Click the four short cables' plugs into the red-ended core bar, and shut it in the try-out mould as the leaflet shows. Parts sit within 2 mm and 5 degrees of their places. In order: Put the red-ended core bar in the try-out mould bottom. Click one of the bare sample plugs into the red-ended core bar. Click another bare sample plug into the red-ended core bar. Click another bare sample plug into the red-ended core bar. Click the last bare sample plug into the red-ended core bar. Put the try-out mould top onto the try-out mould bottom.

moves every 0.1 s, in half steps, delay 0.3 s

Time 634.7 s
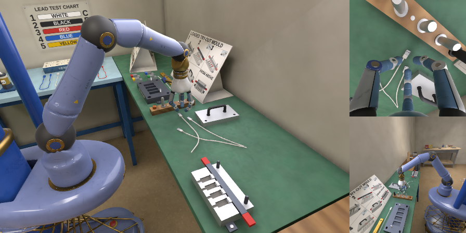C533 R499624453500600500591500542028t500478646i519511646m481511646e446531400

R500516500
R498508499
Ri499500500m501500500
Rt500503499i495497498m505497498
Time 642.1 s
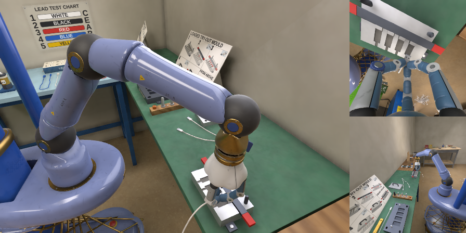C533 R522616332494600508529509405003t500487643i505504641m492504642e453535361

hold
hold
hold
hold
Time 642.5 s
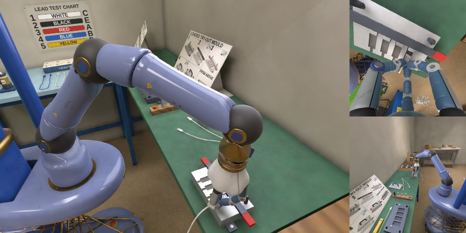C533 R523621333494600508529509405003t500487643i505504641m492504642e455537361

hold
hold
hold
hold
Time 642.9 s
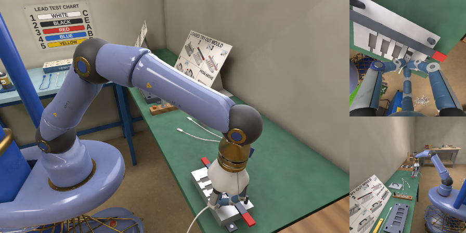C533 R523620333494600508529509405003t500487643i505504641m492504642e455536361

hold
hold
hold
hold
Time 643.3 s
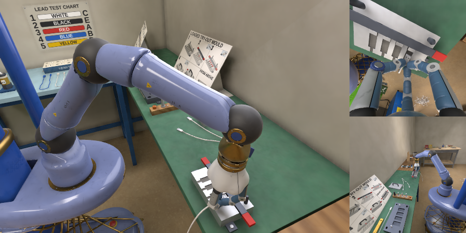C533 R523620333494600508529509405003t500487643i505504641m492504642e455536361

hold
R503502499501500510500
R507506499505500519500
R513512501506498526500t500505498i497497498m506498497
R512512500505498528500t500507497i495496496m508497495
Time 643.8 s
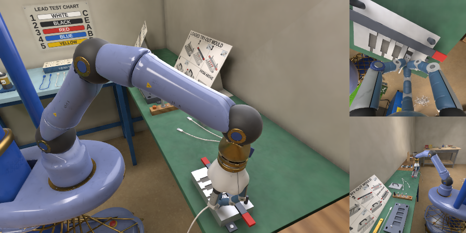C533 R523620333494599508528509405003t500487643i505504641m492504642e457538360

R506510501504500518500t500508496i493495495m510495494
R502508501502500508500t500509495i492494494m511495493
Rt500506496i495496496m508496495
Rt500504497i498497498m505498497
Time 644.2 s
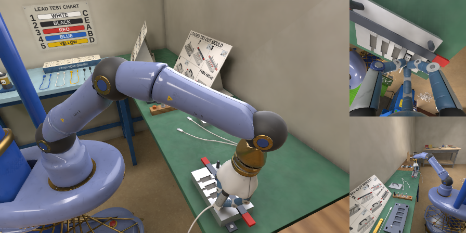C533 R525622333476596511527518405003t500487644i505504641m492504642e467550357

Rt500504498
hold
hold
hold
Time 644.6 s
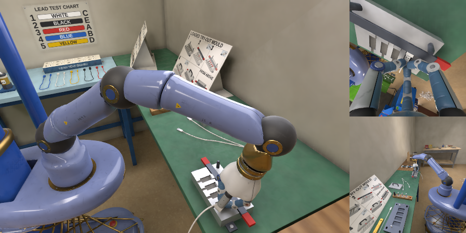C533 R525623333474596512527519406003t500487643i505504641m492503642e467551357

R501500498
R504500500
R506500501
R507500504
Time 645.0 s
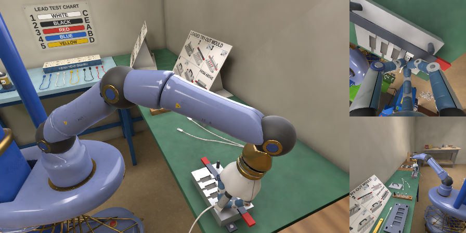C533 R525623333474596512527519406003t500487644i505504641m492503642e467551357

R509500505t500506497i496497497m507497496
R510500506t500508496i494496496m510496494
R511500504t500509495i493494495m513495492
R513500505
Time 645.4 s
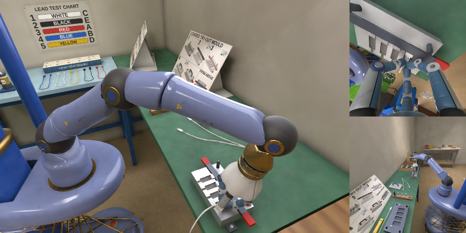C533 R526623333473596512527519406003t500487644i504504640m491503642e468552357

R513498505i496497497
R513498505
Rm517493490
hold
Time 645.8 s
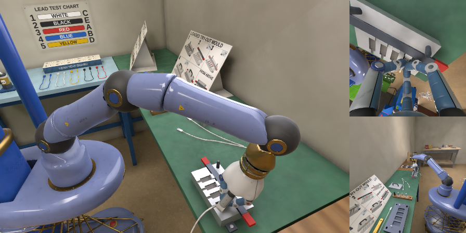C533 R527623334473596512527519406002t500487643i500500638m488505644e469553357

hold
hold
Rt500509495i496497497m518491488
R509500505t500513492i492495493m522489484
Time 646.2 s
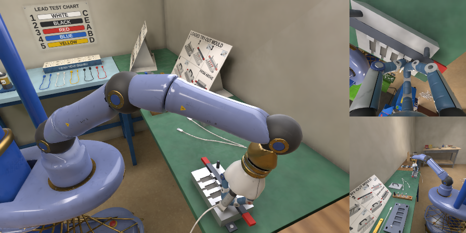C533 R527623334473596512527519406002t500488643i500501638m487506645e470554357

Rm523489483
R511500504i492495493
R513500505t500513492m523488483
Ri493495494
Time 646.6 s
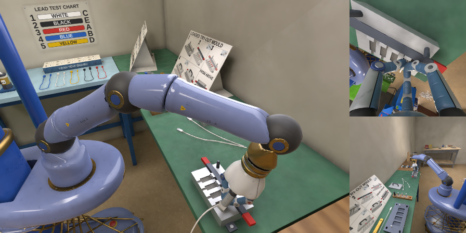C533 R527623334473596512527519406002t500488643i499500637m487506645e470554357

hold
hold
R513502505
hold
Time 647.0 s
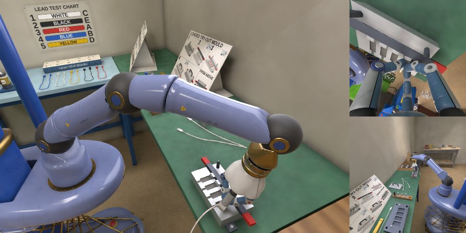C533 R527623334473595512527519406003t500488643i498500637m487506645e470554357

hold
R511504504
hold
hold
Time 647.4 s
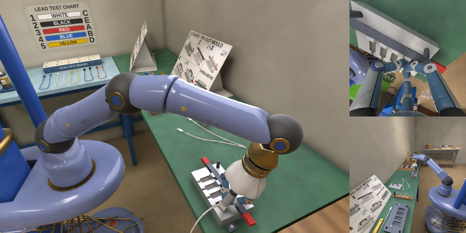C533 R528623334473595512527519406003t500488643i498499636m486505645e470555357

R510502503
hold
hold
Rt500492500m495503500
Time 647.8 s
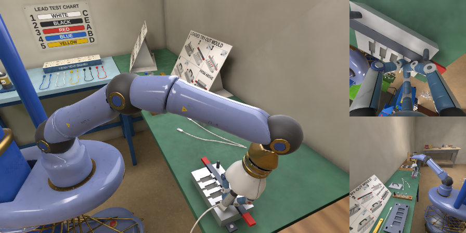C533 R528623334473595512527519406004t500488643i497499636m486505645e470555357

Rt500490499m494504499
R509502505t500490499m494504499
Rt500496501m496505499
Rt500502501m499503500
Rt500502502m503501501
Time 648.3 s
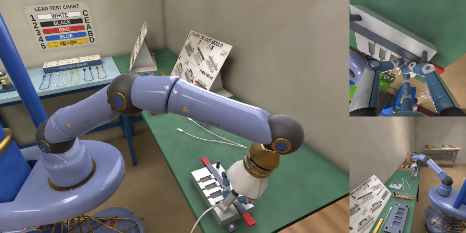C533 R529624335473596512527519406018t500479642i492496632m481508644e471555357

Rt500501502m507498501
Rt500501500m507498501
Rt500503499m507498501
Rt500502499m507498501
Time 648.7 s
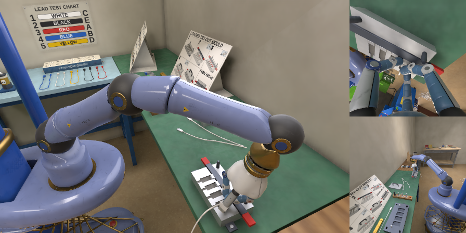C533 R529623335474596512527519406018t500480644i492495631m481509644e470555357

Rt500500501m507498500
Rt500498501m505500501
Rt500497503i517510516m501501501
R499502502t500501502m504499500
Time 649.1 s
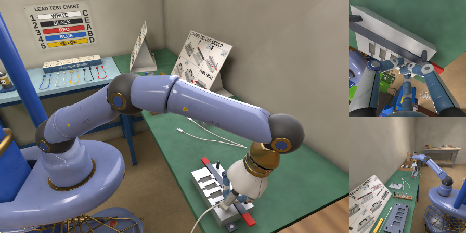C533 R529623334474596512527519405013t500482643i492495631m486507646e470555357

R497498501m505499500
R494492499497506496500t500504500
R489490499494512494500t500505500i506503503
R485492498491518491500
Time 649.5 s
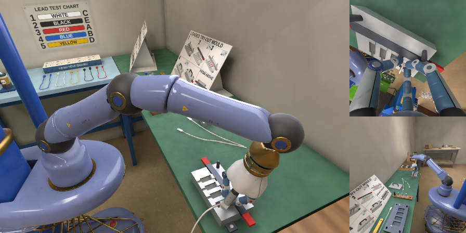C533 R529623334474596512527519406008t500481646i503502644m489507647e470554357

R482496499489524487500t500504500
R479496500488526484500t500504500
R479496500487526482500t500504498i494497497m506496497
R479496497489528483500t500501500i500501500m500500501
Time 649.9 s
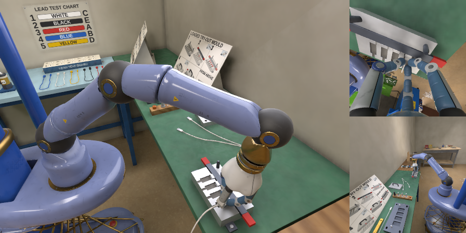C533 R527621334480598509517513402007t500486646i508505646m491505646e466548359

R479496500491528483500t500503499i495497498m504497498
R485500498492522486500t500508497i490494494m510495494
R488502500494516490500t500499501i500501500m500500499
R494506499t500499501i502502501m498502501
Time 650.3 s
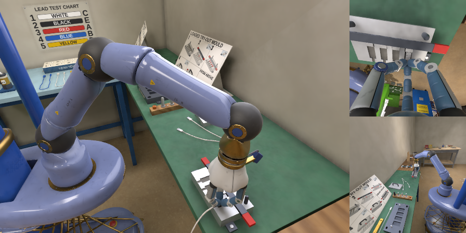C533 R522621334494600504497504400002t500489646i507504646m493504646e457537364

R498510499498502499500
R500510500
R500506500
hold
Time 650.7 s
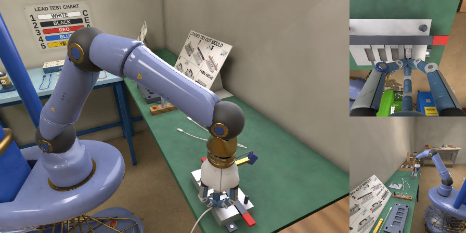C533 R520622334500600500488500401003t500490646i508504646m492504646e451532367

Rt500500501
Rm499500501
hold
Ri501500500
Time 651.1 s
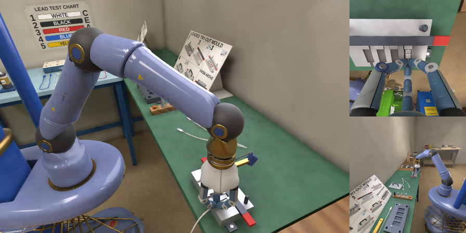C533 R521623334500600500488500401003t500490646i508505646m492505646e452532367

R502504501t500499500
R506504501
R508504502
R510504503
R509506505
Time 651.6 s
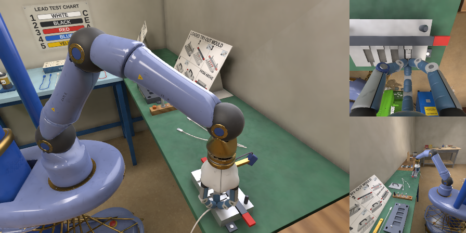C533 R521623334500600500488500401003t500491646i509505646m492505647e452532367

R510506506
R510506506m503500499
R513506505
R511508504501500498500i502498501m505498498
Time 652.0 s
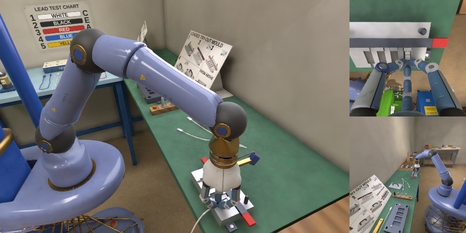C533 R522622334500600500487500401006t500490647i508506646m488506648e453533367

Ri504497501m507498497
Rm509498497
Ri505496502m509497497
R504504505m506498498
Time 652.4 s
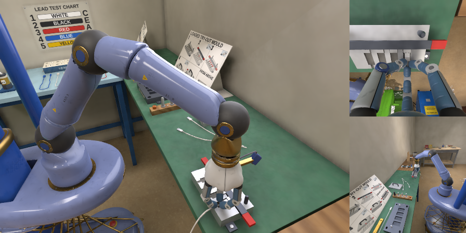C533 R523622334500600500487499401007t500490647i505507646m486506648e453534367

Ri507496503m501499500
Ri506496501m499500500
hold
R504504505i506495501
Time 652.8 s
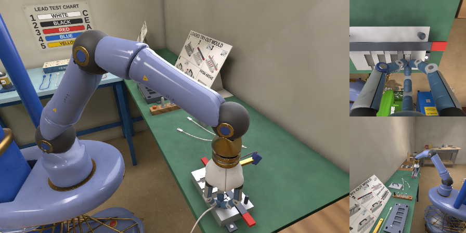C533 R523623334500600500487500401002t500490646i507507647m493504646e453534367

R506504506
R508504507
R508504507
R506504506t500499501
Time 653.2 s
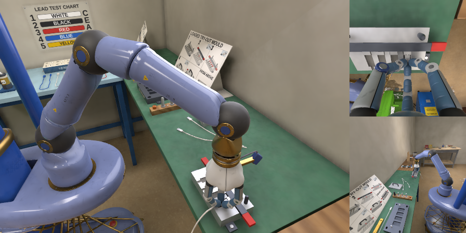C533 R524623335500600500487500401004t500490646i509505647m492504646e454534367

R506504506
R508504507
R508504507
R508504507
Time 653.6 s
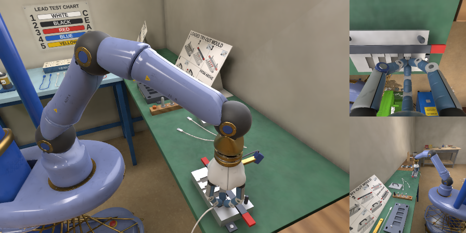C533 R525623335500600500487500401004t500490646i509505647m492504646e454534367

R508504507i503496500m501500500
R508506507
R508506507
Ri502496500
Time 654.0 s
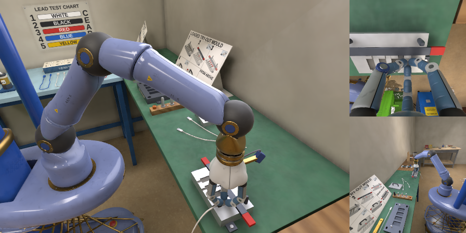C533 R526623336500600500487500401006t500490647i510505647m490506647e455535367

Rm504498499
hold
Rm505497498
R506504506t500499500i502496499m506497498
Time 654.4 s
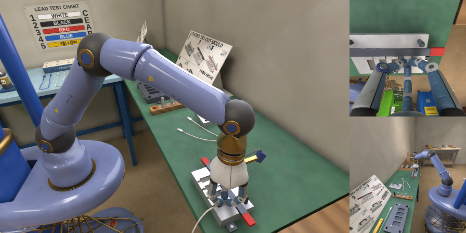C533 R526623336500600500487500401007t500490647i509505647m489507647e455535367

R506502506502500497500
R503498502506500490500m507496497
R497496498513498473500i501495499
R493496496519498458500m508495496
R490498494523498451500i500498500m509495496
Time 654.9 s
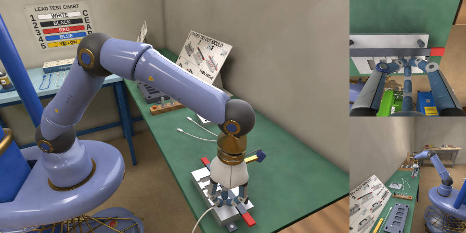C533 R526622336500600500487500401007t500490647i510506647m488507648e455535367

R490498492519498453500t500501500i498503501
R494500494513500468500m509495496
R498502499506500485500i498503500m509495495
hold
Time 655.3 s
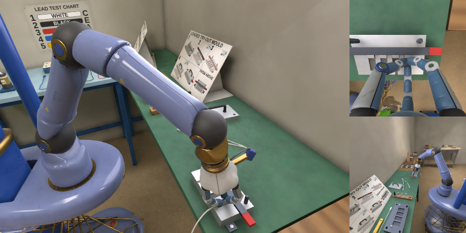C533 R525622335527596512490515402007t500489647i511501646m489506648e444528363

Rm509496496
Rm509497496
hold
Rm509497495
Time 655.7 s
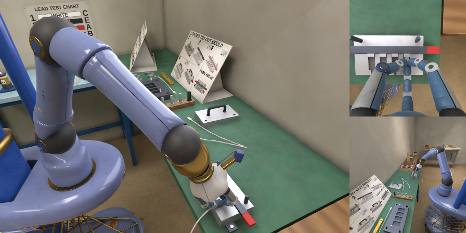C533 R524621335541590517492522403004t500490647i509505647m491504647e438525360

hold
R504504500
R503506502
R503506502m508498496
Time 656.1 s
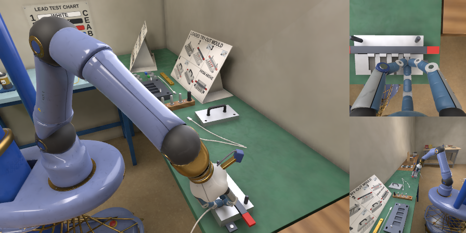C533 R524621334541590517492522403004t500490647i508505646m491504647e438525360

hold
hold
Rm507499497
hold
